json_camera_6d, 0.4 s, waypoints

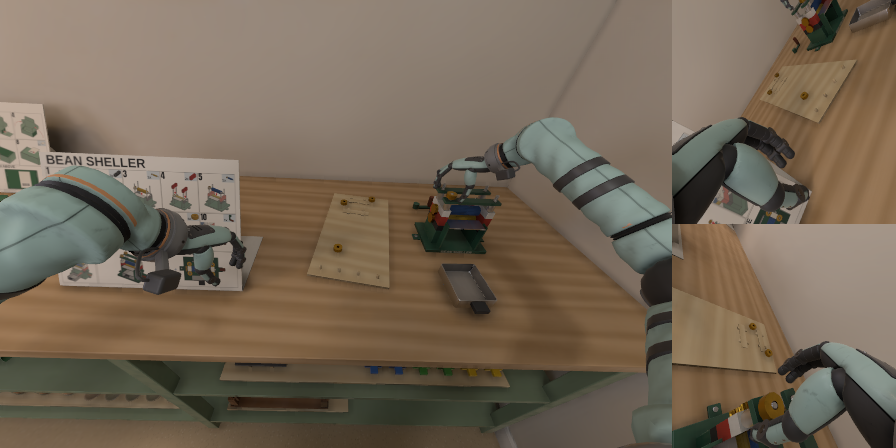R 295 -85 590, -13 71 69, -58 -62 53, 58, tips 12 4 105, 20 74 106, 5 75 105. L -188 79 386, -4 77 63, -44 55 -71, 30, tips 12 -18 105, 20 -61 105, 5 -61 105. Base. Camera 475, 4 -78 -63
{"right": {"position": [0.295, -0.085, 0.590], "rotation": [-0.803, 0.336, -0.493, -0.583, -0.617, 0.529], "gripper": 0.058, "thumb": [0.012, 0.004, 0.105], "index": [0.020, 0.074, 0.106], "middle": [0.005, 0.075, 0.105]}, "left": {"position": [-0.188, 0.079, 0.386], "rotation": [0.897, 0.307, -0.317, -0.439, 0.553, -0.708], "gripper": 0.030, "thumb": [0.012, -0.018, 0.105], "index": [0.020, -0.061, 0.105], "middle": [0.005, -0.061, 0.105]}, "base": [0.000, 0.000, 0.000]}

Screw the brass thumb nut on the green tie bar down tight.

{"right": {"position": [0.269, -0.096, 0.600], "rotation": [-0.804, 0.349, -0.482, -0.577, -0.655, 0.488], "gripper": 0.047, "thumb": [0.012, 0.005, 0.105], "index": [0.019, 0.074, 0.105], "middle": [0.005, 0.074, 0.105]}, "left": {"position": [-0.188, 0.079, 0.387], "rotation": [0.898, 0.305, -0.318, -0.439, 0.552, -0.709], "gripper": 0.030, "thumb": [0.012, -0.019, 0.105], "index": [0.020, -0.061, 0.105], "middle": [0.005, -0.060, 0.105]}, "base": [0.000, 0.000, 0.000]}
